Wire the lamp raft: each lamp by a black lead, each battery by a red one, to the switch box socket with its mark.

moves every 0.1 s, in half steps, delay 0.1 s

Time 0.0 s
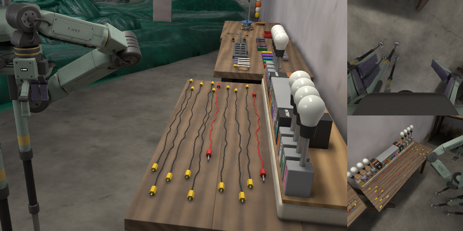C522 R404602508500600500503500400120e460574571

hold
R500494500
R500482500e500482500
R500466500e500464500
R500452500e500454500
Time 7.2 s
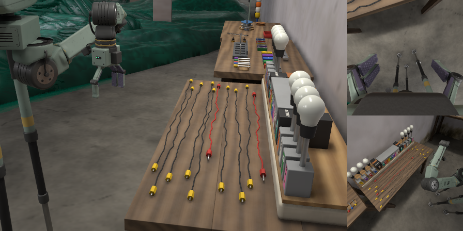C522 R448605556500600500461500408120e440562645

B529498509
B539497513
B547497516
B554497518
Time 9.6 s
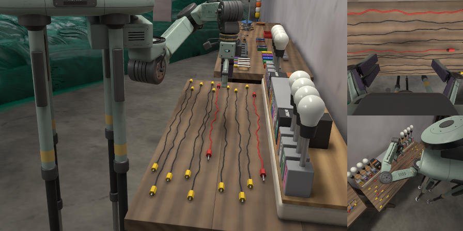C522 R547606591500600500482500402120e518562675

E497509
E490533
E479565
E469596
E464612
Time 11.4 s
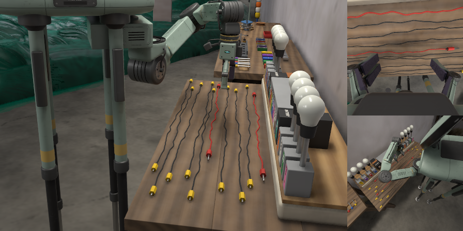C522 R547606586500600500474500404109e524561671

R511514434504534497460
R511514430504538497460
R511512430504536497460e558490438
R511514432502536498460e552492436
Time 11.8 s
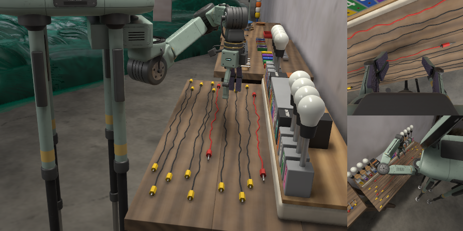C522 R550609571501600503450504414073e537560658

R511514430502536498460
R511514430502536498460
R512512428501536496468
R511512430501536496500
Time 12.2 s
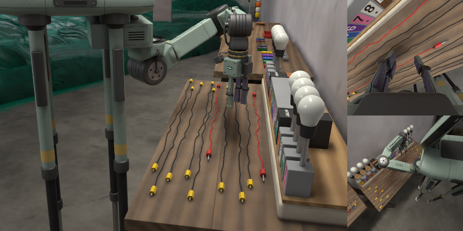C522 R552612556504600505429506430037e548560643

R511514430501538496500e535504431
R511514430501538496500e529502431
R510514428501536496500e527504432
R511514430499536496500
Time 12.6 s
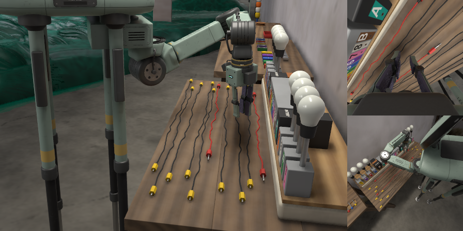C522 R555615541508600505412509453023e555561628

R513514432499536496500
R513516434501536496500
R517526435501538496500
R521534445499536496500e514522456
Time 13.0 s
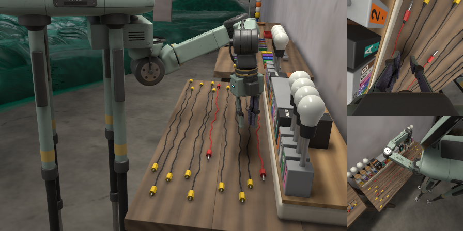C522 R558619526511599504403512478023e560565614

R526542450497536496500e513526464
R528546456497536496500e512528470
R529548460499534496500
R527548462499530496500
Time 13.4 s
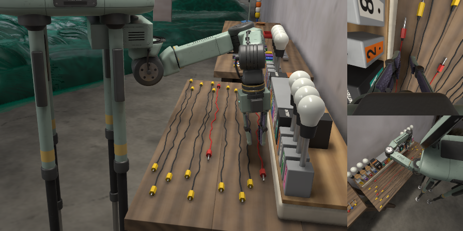C522 R563629516514599500401514505023e563571606

R518542469497520496500
R511536478498510498500
R506526487
R503518494500502500500
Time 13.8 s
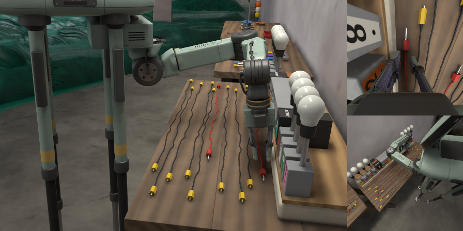C522 R566637511515599498402515514023e564576603

hold
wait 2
R500500500
R500502498
R499508496
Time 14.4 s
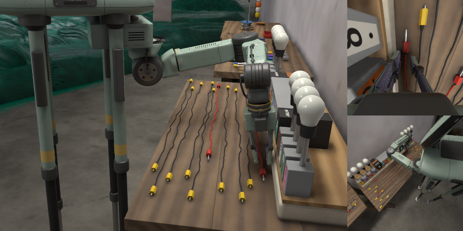C522 R566638511515599498402515515023e564576602

R499516492
R501526490
R501532490e502512488
R501526494e501506494
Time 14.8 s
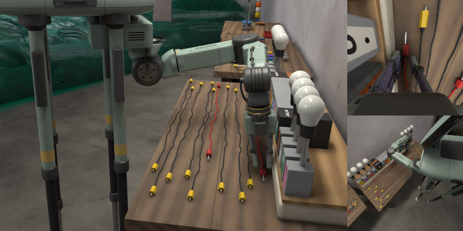C522 R566642509515599498402515515023e565579600

R502516498
hold
R500502500
R500502500500500498477
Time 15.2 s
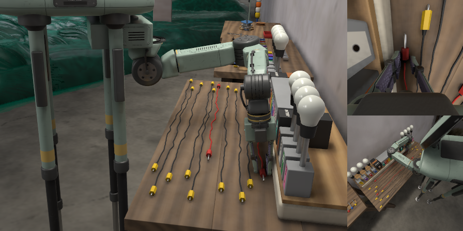C522 R567645509515599498402515515023e565579600

hold
R502502500500500500500
hold
hold
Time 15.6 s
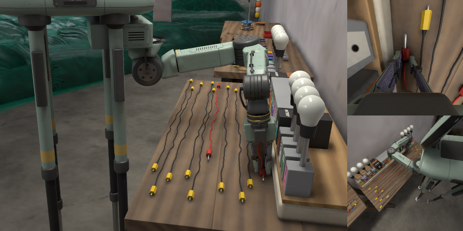C522 R567645509516599498402516515017e565579600

hold
hold
hold
hold
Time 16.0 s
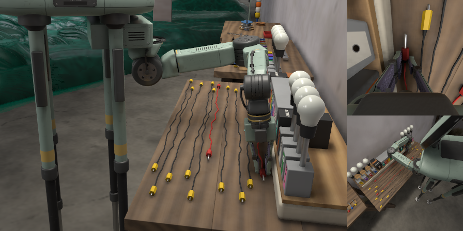C522 R567645509516599498402516515016e565579600

hold
R498492502
R497480506500498500500
R494464513500492500500
R491458519500484502500
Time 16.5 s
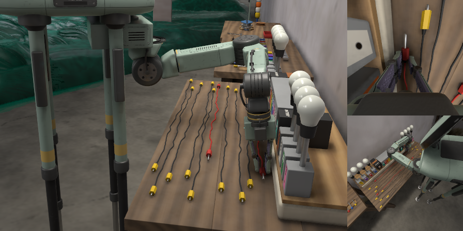C522 R566642510516599498402516514016e565577601

R487458526501474504500
R486464530501468504500e493472519
R486464532501462504500e491468521
R486468532501462504500
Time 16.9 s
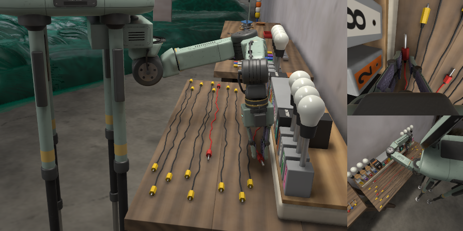C522 R564633515514599501401514494016e563572606

R486468532501462504500
R486468534501462504500
R486466532499462504500
R486466532499462504500
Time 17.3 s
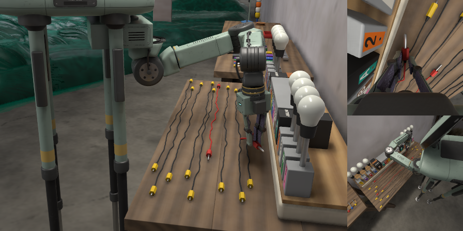C522 R561626522511599504407511466016e562568611

R486468534499462504500e488476528
R486472534499462504500e484470530
R489476538499460504500e485478536
R490482542499462504500e495506539
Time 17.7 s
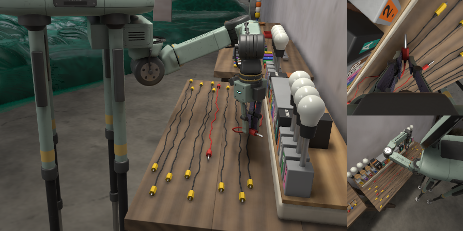C522 R558620530507600504420508441016e559563618

R492488545499462504500e502524542
R494492545499462504500
R496494545498462502500
R500498544498462502500
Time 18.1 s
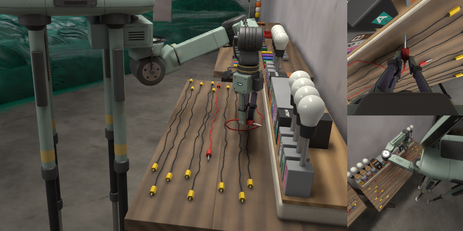C522 R556617539503600504440505420016e557565628

R509506539496462503500
R518516532496462503500
R526522529498462502500
R528524526498464502500
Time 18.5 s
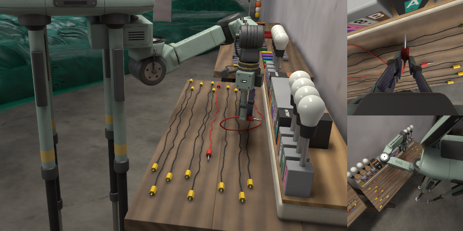C522 R558619547500600502465502406016e555566637

R529524518496470501500e489504526
R526524513498478498500
R517516508500488498500
R510510503500496500500
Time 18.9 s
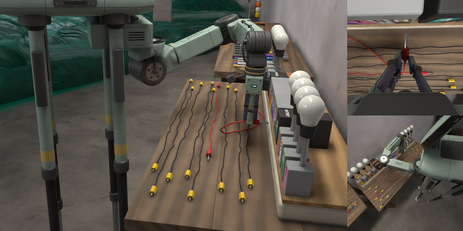C522 R564624551500600501484501401016e553567640

hold
R502502498
hold
hold
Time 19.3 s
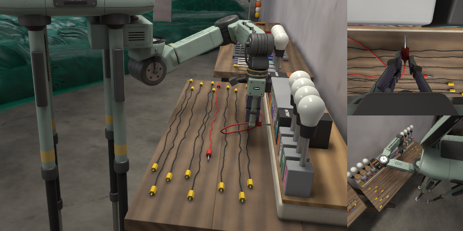C522 R565625551500600500485500401016e553568640

hold
R508500499
R516500496
R520500495
R520500497
